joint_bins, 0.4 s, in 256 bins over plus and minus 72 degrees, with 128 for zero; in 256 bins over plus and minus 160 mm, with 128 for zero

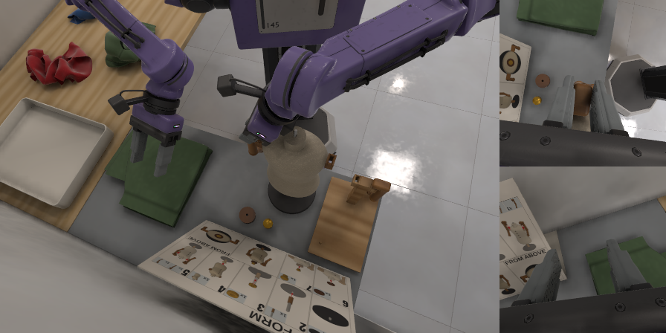R joints 158 56 30 127 41 84 71, 532 -327 1037, 67 -37 -65, -49 -87 0, 58. L joints 119 10 76 74 117 86 -78, 479 -104 1070, -16 -45 -88, -94 35 -1, 23. Torso joints 684. Base. Camera 757 -38 1559, -38 -12 -92, -3 99 -12

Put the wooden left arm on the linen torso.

128 128 128 128 128 128 128 156 128 128 128 127 128 129 127 100 128 128 128 128
